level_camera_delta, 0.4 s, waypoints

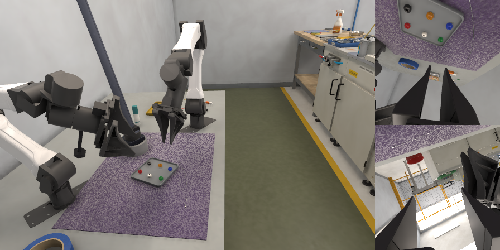R -172 314 547, 86 44 24, -16 -22 96, 75. L -88 374 659, -30 75 -59, 93 11 -34, 22. Camera 487, -3 44 90, 100 7 0

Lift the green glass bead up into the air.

R500500500 L482545475489525484500
